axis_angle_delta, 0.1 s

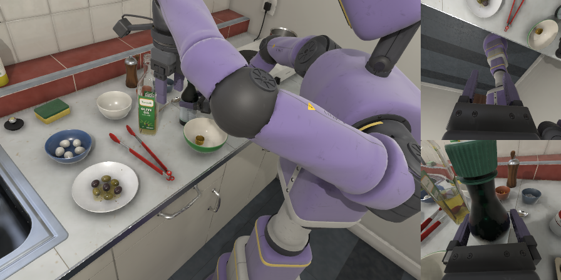R 300 -447 104, 91 -37 -18, -38 -93 1, 68. L 349 -69 386, -2 1 -100, -53 -85 0, 44. Camera 334 401 706, -12 -72 -68, -99 4 14

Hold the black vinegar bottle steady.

right position: 0.0 0.1 0.0; rotation: 0.71 -0.71 -0.02 0.3; gripper: 2.9
left position: 0.0 0.0 0.0
